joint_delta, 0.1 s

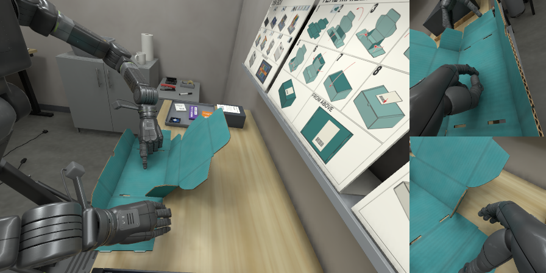R joints 42 55 -62 88 91 -32 -1, 493 -220 855, -7 43 -90, 93 36 10, 96, tips 15 -12 123, 21 105 124, 4 106 125, -12 107 122, -28 104 103. L joints 52 37 -78 93 75 -39 -22, 438 53 824, 2 -9 -100, -36 93 -9, 0, tips 33 -78 95, 29 -110 121, 6 -40 64, -10 -38 59, -22 -37 55. Torso joints 359. Base. Camera 591 -503 1303, 7 83 -55, 99 0 13

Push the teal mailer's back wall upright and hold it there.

R509468495476486511540499t500504502i500496502m500495500r500495500l500497502 L503492489489483482512500t500500501i499518504m500500500r500500500l500500500 B500500500
